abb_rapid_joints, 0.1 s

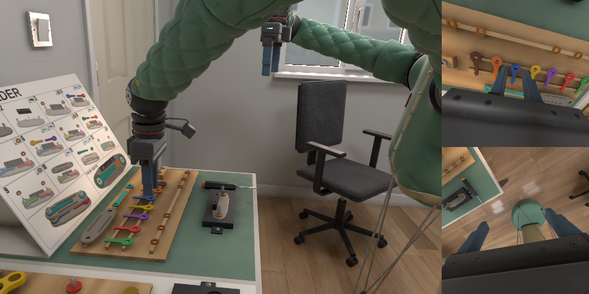R joints 105 22 -79 118 -71 97 -81, 537 84 1115, 0 0 -100, 0 -100 0, 110. L joints -47 126 29 109 106 -60 53, 719 429 868, 1 0 -100, -26 96 0, 29. Torso joints 563. Base. Camera 359 993 1190, 31 -89 -32, -94 -34 4
T_ROB_R: MoveAbsJ [104.8,22.1,-79.3,118.3,-70.5,97.5,-81.3], vmax, fine, tool0;
T_ROB_R: g_MoveTo 110.0;
T_ROB_L: MoveAbsJ [-47.1,126.4,29.0,109.1,106.3,-60.4,53.5], vmax, fine, tool0;
T_ROB_L: g_MoveTo 28.8;
Set_torso [563.5];
Set_base [0.0,0.0,0.0];

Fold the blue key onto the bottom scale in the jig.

T_ROB_L: MoveAbsJ [-47.8,126.5,28.8,109.0,105.9,-59.8,53.6], vmax, fine, tool0;
